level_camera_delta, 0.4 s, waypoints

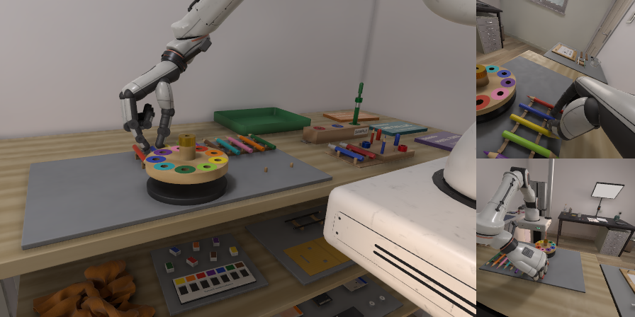R -192 232 715, 13 96 -23, -88 0 -48, 2, tips 22 49 177, 23 83 178, 9 62 106, -14 57 94, -30 56 84. Base. Camera 273, 2 35 94, 100 -4 0

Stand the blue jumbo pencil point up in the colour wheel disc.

R500507500500498500499t500499500i499500500m500501499r500500500l500500501 B500500500
